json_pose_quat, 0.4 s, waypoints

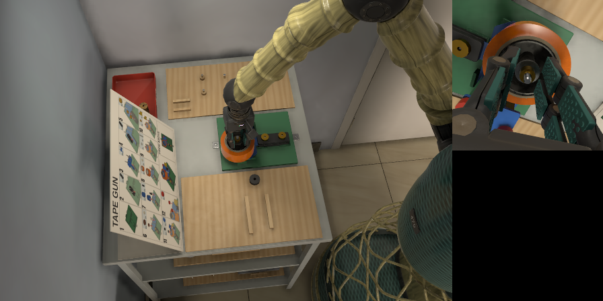R 612 -344 100, 1 0 -100, 98 18 1, 30. Base. Camera 682 320 1286, -2 -46 -89, -100 7 -1
{"arm": {"position": [0.612, -0.344, 0.100], "rotation": [0.002, 0.642, 0.767, 0.003], "gripper": 0.030}, "base": [0.000, 0.000, 0.000]}

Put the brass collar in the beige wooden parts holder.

{"arm": {"gripper": 0.007}}
